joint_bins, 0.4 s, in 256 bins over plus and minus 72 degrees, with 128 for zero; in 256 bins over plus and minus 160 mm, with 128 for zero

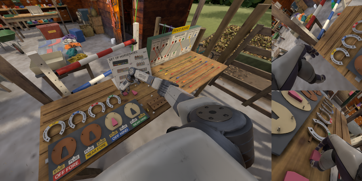R joints 51 32 -50 49 93 -76 -87, 612 -261 881, 0 0 -100, 6 100 0, 20, tips 15 22 125, 15 71 126, 6 43 74, -10 40 66, -21 39 60. L joints 69 81 -63 106 86 -61 4, 530 400 1147, 0 0 -100, -94 34 0, 67, tips 15 -6 124, 24 -87 126, 6 -88 125, -10 -41 66, -22 -39 60. Torso joints 815. Base. Camera 115 -44 1524, 55 -37 -75, -55 -83 0

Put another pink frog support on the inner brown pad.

128 129 128 130 128 127 130 7 129 136 125 129 120 125 128 128 124 128 128 124 129 129 125 128 128 128 128 128 128 128 177 128 128 128 128 128 128 128 128 128 128 128 128 128 128 128 128 128 128 128
